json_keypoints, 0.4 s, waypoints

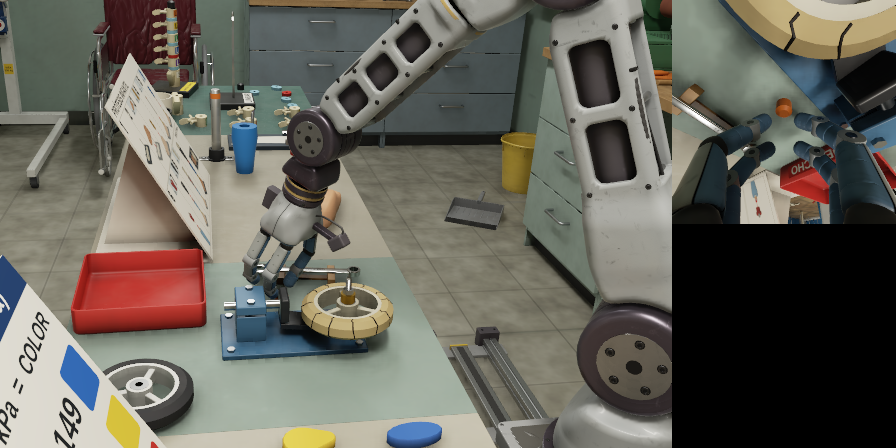R 703 -345 40, 24 -21 -95, 67 74 1, 24, tips 18 -21 147, 18 19 146, -18 19 146, -18 -18 146. Camera 805 630 551, -18 -90 -39, -98 18 4
{"arm": {"points": [673.4, -319.4, 153.8, 687.9, -361.4, 40.1, 717.6, -328.7, 40.5], "thumb": [18.2, -20.9, 146.6], "index": [18.4, 19.3, 146.2], "middle": [-18.4, 18.6, 146.0], "ring": [-18.4, -18.4, 146.1]}}

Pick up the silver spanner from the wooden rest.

{"arm": {"points": [643.1, -358.8, 209.1, 649.2, -393.7, 92.1, 671.1, -353.0, 90.3], "thumb": [18.2, -20.4, 146.8], "index": [18.4, 21.5, 146.5], "middle": [-18.4, 21.6, 146.7], "ring": [-18.4, -21.6, 146.8]}}
